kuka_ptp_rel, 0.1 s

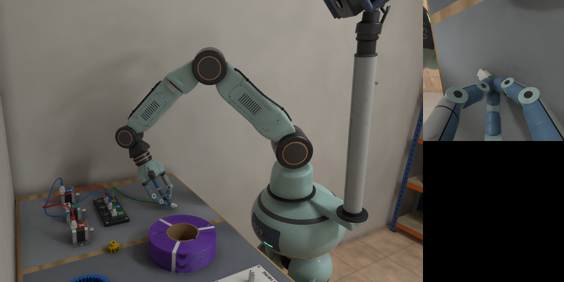R joints 31 35 97 11 71 3, 326 -184 35, -38 36 -85, 63 -57 -52, 0, tips 0 -7 149, 6 3 148, -6 3 148. Torso joints 202. Base. Camera 717 724 552, -50 -82 -29, -86 51 6

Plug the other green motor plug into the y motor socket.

PTP_REL {A1 0.06, A2 -0.65, A3 -0.06, A4 -0.07, A5 0.71, A6 0.10}
SET_thumb({thumb_x 0.0, thumb_y 1.0, thumb_z -0.5})
SET_index({index_x -1.5, index_y -0.5, index_z -0.5})
SET_middle({middle_x 1.0, middle_y -1.0, middle_z -0.5})
